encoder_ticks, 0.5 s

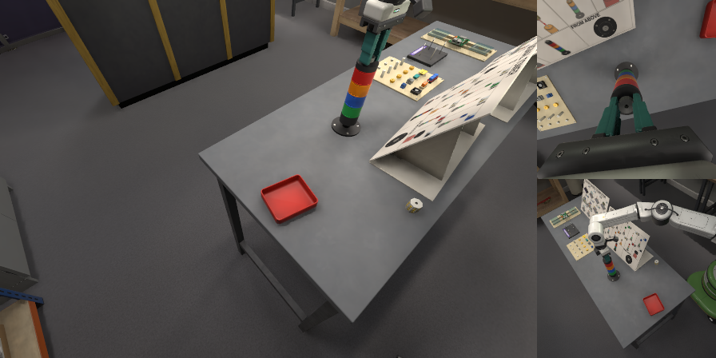R joints 62 100 -112 41 -67 84 156, 844 -417 236, 0 0 -100, 1 100 0, 25. Torso joints 453. Base. Head -36 54. Camera 501 152 545, 48 -34 -81, -59 -81 0
2754,3184,770,2511,1291,3000,3824,25,453,0,0,2048,1639,2663

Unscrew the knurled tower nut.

2754,3181,783,2510,1278,3006,3585,14,454,0,0,2048,1640,2663
